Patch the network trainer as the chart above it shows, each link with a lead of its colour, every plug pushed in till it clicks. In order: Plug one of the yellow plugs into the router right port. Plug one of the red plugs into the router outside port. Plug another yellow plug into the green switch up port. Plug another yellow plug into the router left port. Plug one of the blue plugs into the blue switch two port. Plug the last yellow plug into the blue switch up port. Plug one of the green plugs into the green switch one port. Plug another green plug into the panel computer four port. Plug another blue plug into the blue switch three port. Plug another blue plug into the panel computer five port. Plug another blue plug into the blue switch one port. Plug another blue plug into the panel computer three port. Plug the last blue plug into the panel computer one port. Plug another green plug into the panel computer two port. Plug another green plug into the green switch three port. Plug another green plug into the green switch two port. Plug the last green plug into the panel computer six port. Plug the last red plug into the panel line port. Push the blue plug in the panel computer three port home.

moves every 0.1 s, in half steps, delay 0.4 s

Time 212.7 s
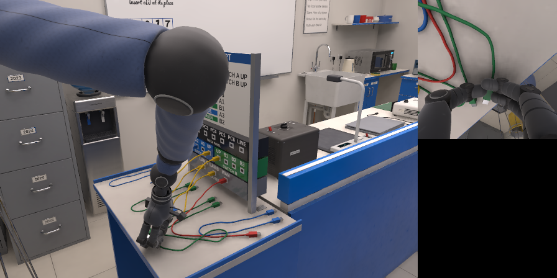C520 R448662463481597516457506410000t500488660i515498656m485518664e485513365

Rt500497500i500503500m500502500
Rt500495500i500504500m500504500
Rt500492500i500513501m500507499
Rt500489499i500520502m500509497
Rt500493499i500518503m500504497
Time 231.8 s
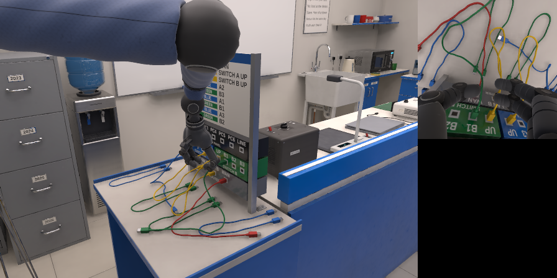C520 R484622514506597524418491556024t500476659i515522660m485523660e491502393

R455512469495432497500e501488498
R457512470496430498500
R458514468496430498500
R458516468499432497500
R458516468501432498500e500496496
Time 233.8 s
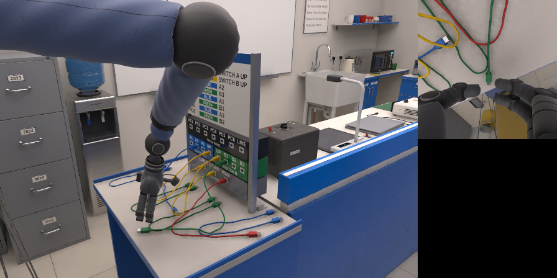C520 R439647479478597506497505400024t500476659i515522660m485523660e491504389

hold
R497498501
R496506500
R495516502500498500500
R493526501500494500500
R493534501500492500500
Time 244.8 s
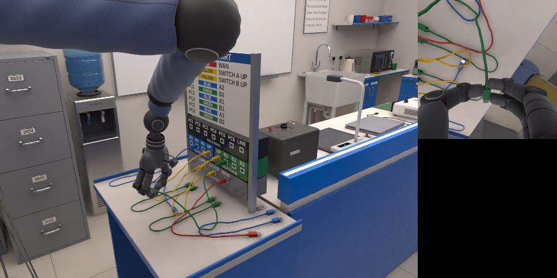C520 R446631490488599510441501419006t500482660i515508660m485514660e491497391

R520464541503564499500e502486519
R523466540503564499500
R523468540505562498500
R525464544508562497500
R524470543507562499500
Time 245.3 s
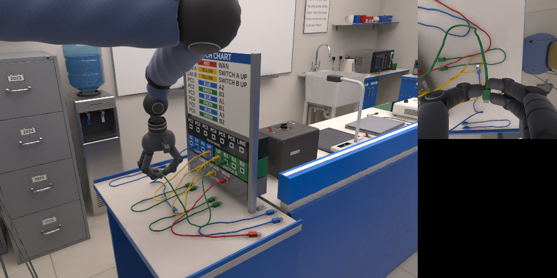C520 R452620500498599514406503465006t500482660i515508660m485514660e492494395

R526472546509562500500e499496524
R530472548509562500500e501496525
R531472551511562501500e500498527
R535478552513560502500e498506528
R540476555513558500500e500504527
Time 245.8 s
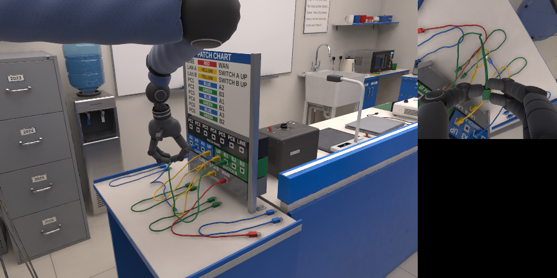C520 R459612512507598518403503523006t500482660i515508660m485514660e492492402

R546478560515554501500e497506530
R549482564513548502500e499508533
R552486563508530502500e496504536
R549496555503512499500e498508532
R542496543e497504525
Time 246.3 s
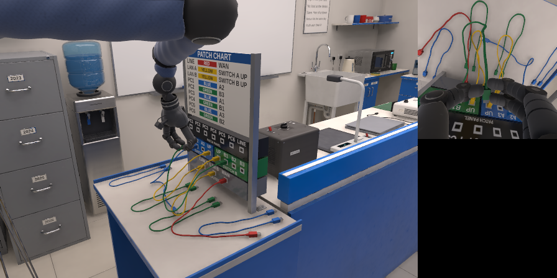C520 R470606526517596521430496571006t500482660i515508660m485514660e492491410

R528508525e499514511
R517500515e500506504
R508504506t500518489i500486493m500486493e501504503
Rt500516490i500488494m500488494
R498496504
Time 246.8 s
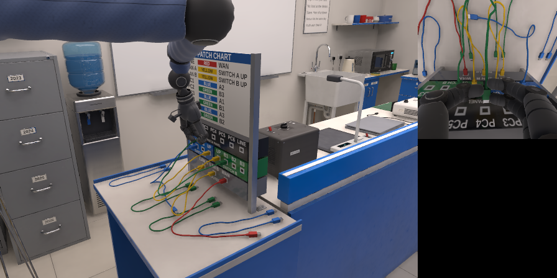C520 R483605540520595522445492583006t500482660i515508660m485514660e491493420

hold
hold
hold
hold
hold
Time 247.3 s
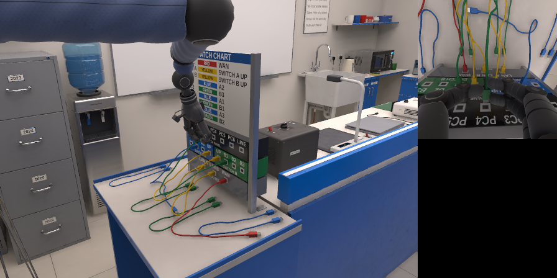C520 R486606542520595522445492583007t500482660i515508660m485514660e491493421

R501494503501500503500
R504492506501502507500
R509490509502502510500e500498496
R511492510502502510500
R510494507501502507500i500487493m500487494
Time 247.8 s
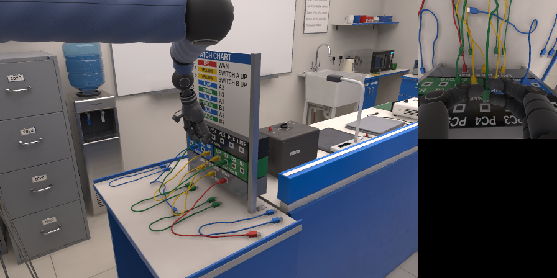C520 R486606542520595523444492583007t500482660i515508660m485514660e491493421

R506500505i500488493m500488494
R505498507
R504500506
R504502506
R505502504
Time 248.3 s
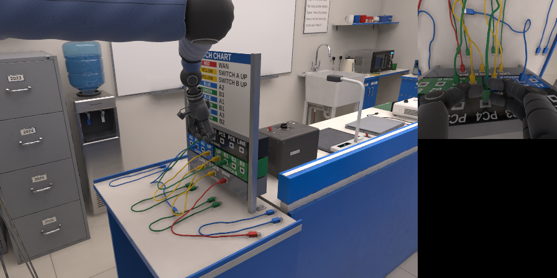C520 R489605544513596523447487584006t500482660i515508660m485514660e491492421

R503498504
R503496504t500518489i500486493m500487494
Rt500520487i500485491m500486492
R501498503t500521485i500483490m500484491
hold
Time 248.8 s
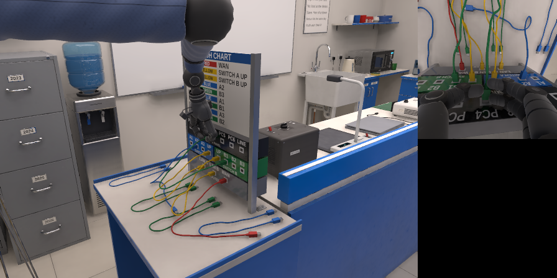C520 R490605545513596523447487584006t500482660i515508660m485514660e491493422

Rt500521486
hold
hold
R505498504
R510498507
R512498508
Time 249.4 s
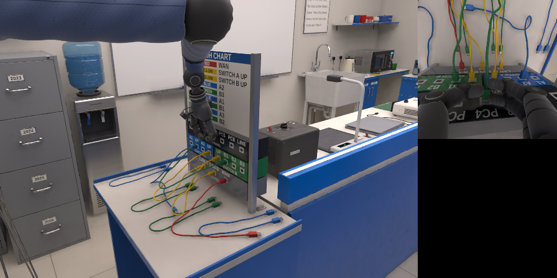C520 R491605545513596523447487584006t500482660i515508660m485514660e491493422

R514496509
R516496512
R520498514
hold
hold
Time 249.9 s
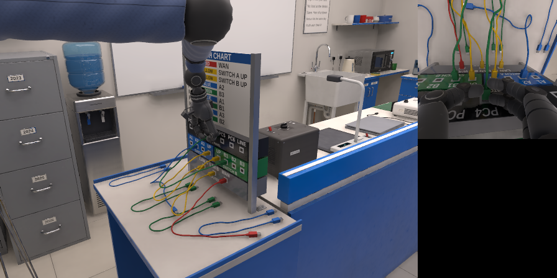C520 R492605546513596523446487584006t500482660i515508660m485514659e491493423

hold
hold
R517498511
R519498511
hold
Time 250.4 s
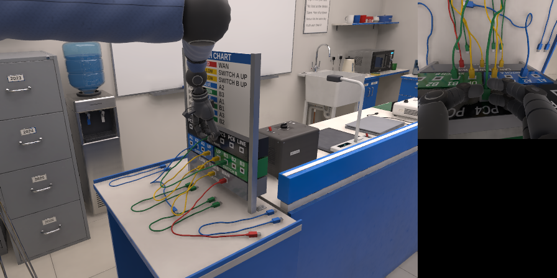C520 R493605547513596523446487583006t500482660i515508660m485514659e491493423

hold
R510498507
R503498504
R498498499
R495498497
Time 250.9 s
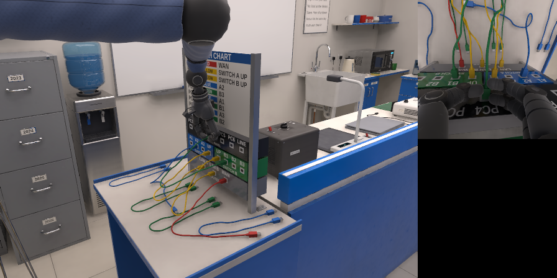C520 R493605547513596523446487583006t500482660i515508660m485514659e491493424

R497498501
R501498503
hold
hold
R496496500500500500500
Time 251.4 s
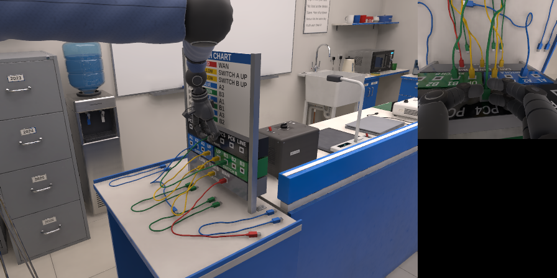C520 R493605547514596524446487583006t500482660i515508660m485514659e491493423

hold
hold
hold
Rt500520486i500485491m500485492
Rt500513491i500494495m500492496
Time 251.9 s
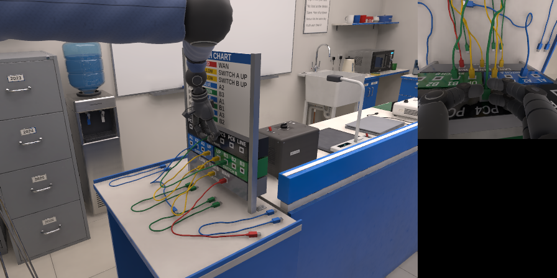C520 R493605547514596524446487583006t500482660i515508660m485514660e491493423

Rt500503497i500505499m500501499
Rt500497499i500511500m500506501
Ri500511501m500506501
Rt500497499i500508501m500506501
R497498501i500503500m500502500
hold
Rt500501500i500499500
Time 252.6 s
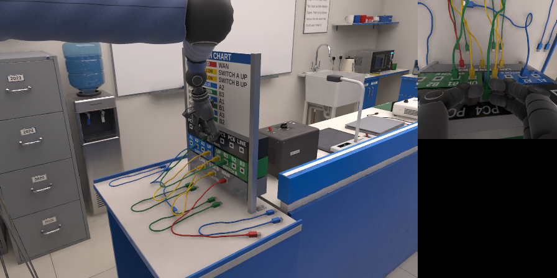C520 R493605546513596524446487583010t500481660i515513659m485515659e491493422

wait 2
R495494497
R486490491
R473484482
R460484467499502502500
R448486448
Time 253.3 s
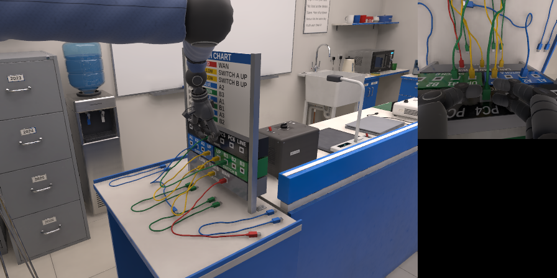C520 R493605546513596524446487583018t500479659i515519660m485520660e491493422

R446494429496504503500e505498449
R452512412493506505500e504504442
R465530403491508509500e502514436
R479550401488510510500e501522438
R493560405488512510500
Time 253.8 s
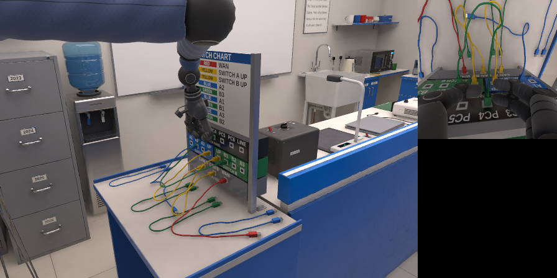C520 R485602539513596523447487584018t500479659i515519660m485520660e491493416

R505566413488512510500
R514574418486512511500
R521580426487512509500
R524582432488512507500e495532478
R528586438488512505500
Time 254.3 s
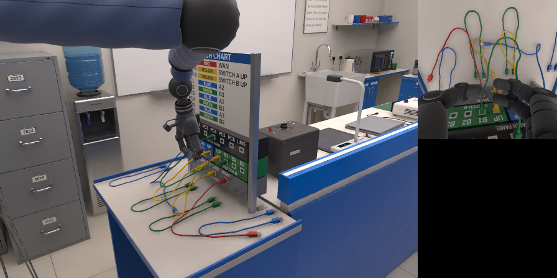C520 R478612514508598515455490589018t500479659i515519660m485520660e492496400

R532584449491510505500
R531578459494506504500
R528566474495504502500
R521550488
R512534497
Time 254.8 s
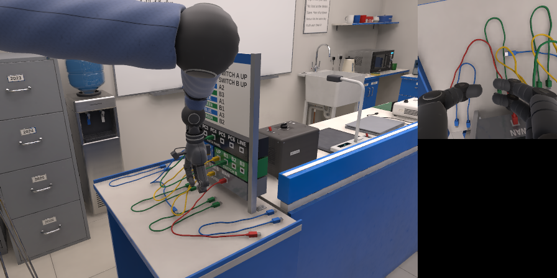C520 R484634494501600504466497594018t500479659i515519660m485520660e491505392

R506518501
R503508504e500502509
hold
hold
R496498498
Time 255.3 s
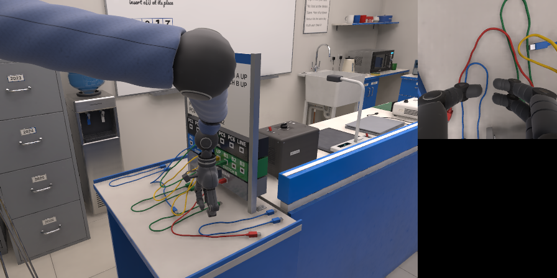C520 R491651487499600500469500595018t500479659i515519660m485520660e489514392

hold
hold
hold
hold
hold
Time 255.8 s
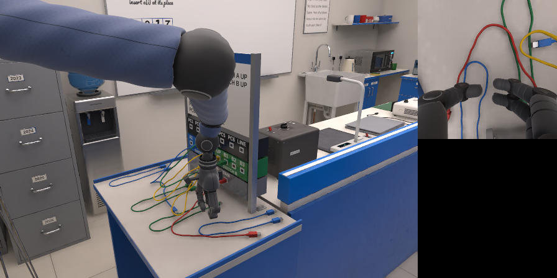C520 R492653488499600500469500595018t500479659i515519660m485520660e489514393

R496496503
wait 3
R498508499
R498520499
R498534499501500498500
R497540501
R497536501
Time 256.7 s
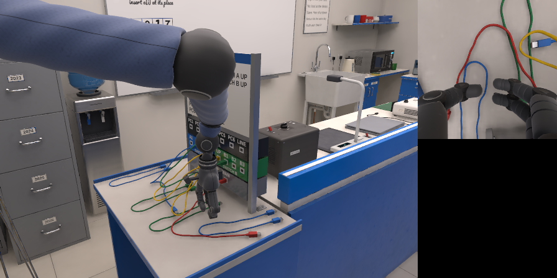C520 R492653488499600500469500595018t500479659i515519660m485520660e489514393

R498528499
R497516501
R497508501
R497502501
hold
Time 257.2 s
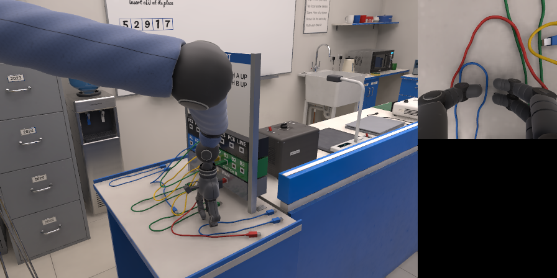C520 R492662488500600500469500595018t500479659i515519660m485520660e488519395

hold
Rt500504500i500496500m500496500
Rt500505500i500495500m500495500
Ri500495500m500495500
Rt500504500i500495500m500495500
Rt500503500i500495500m500495500
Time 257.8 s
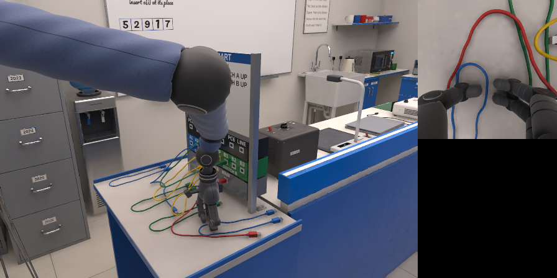C520 R492665488500600500469500595018t500479659i515519660m485520660e488521396

Rt500503500i500495500m500495500
Rt500504500i500495500m500495500
R497498501t500504500i500496500m500495500
R497500501t500504500
Rt500503498i500497499m500497499
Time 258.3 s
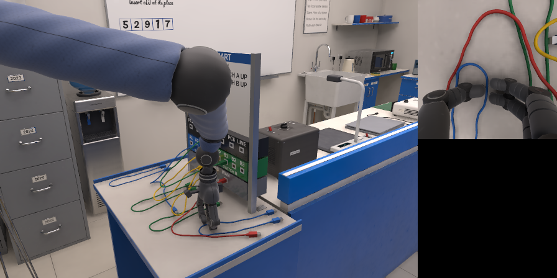C520 R492665488500600500469500595004t500486659i515512660m485513660e488521395

Rt500507495i500493496m500494496
Rt500511492i500489494m500491494
Rm500491494
Rt500511493m500491495
hold
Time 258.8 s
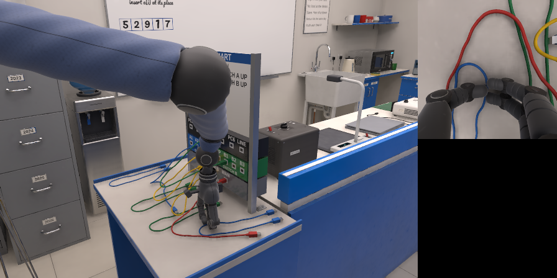C520 R492665488500600500469500595000t500489659i515508660m485508660e488521396

hold
hold
hold
hold
R496486498
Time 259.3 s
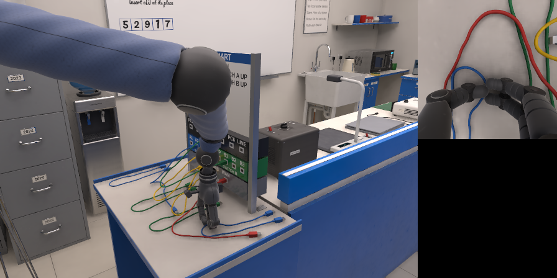C520 R492665488500600500469500595000t500491658i515506660m485506659e488521396

R493474492
R483464480500494500500t500511493
R472462466500486500500
R465466454500472500500i500490495
R462474450500458500500
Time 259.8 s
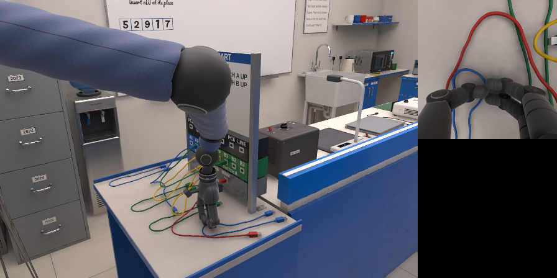C520 R491664488500600500469500595000t500491658i515506660m485506659e488521395

R462482450500450500500e499478462
R465486454498448499500m500491495e500476469
R467490459497448501500
R465494458499448502500
R467496459499448502500i500490494
